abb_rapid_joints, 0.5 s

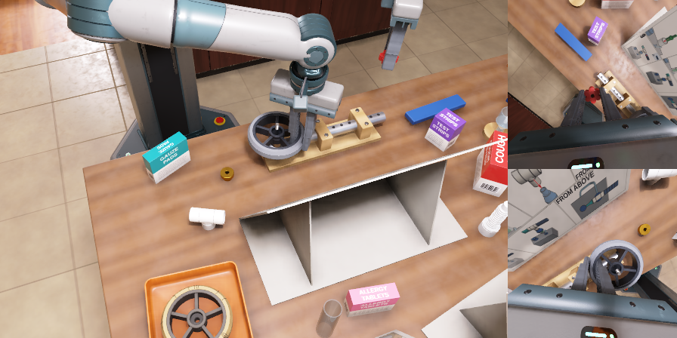R joints 111 -2 -112 72 -63 76 117, 635 104 76, 0 0 -100, -76 -65 0, 16. L joints 131 47 -123 97 -64 87 89, 594 340 183, 0 0 -100, 75 -67 0, 35. Torso joints 605. Camera 1137 -265 806, -53 27 -80, 46 89 0
T_ROB_R: MoveAbsJ [110.8,-2.3,-111.7,71.9,-62.7,76.3,116.6], vmax, fine, tool0;
T_ROB_R: g_MoveTo 16.5;
T_ROB_L: MoveAbsJ [131.0,47.4,-122.8,97.2,-64.2,86.7,89.4], vmax, fine, tool0;
T_ROB_L: g_MoveTo 35.3;
Set_torso [605.4];

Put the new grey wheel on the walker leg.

T_ROB_R: MoveAbsJ [110.5,-2.4,-111.9,71.9,-62.7,76.2,116.6], vmax, fine, tool0;
T_ROB_R: g_MoveTo 29.4;
T_ROB_L: g_MoveTo 25.3;
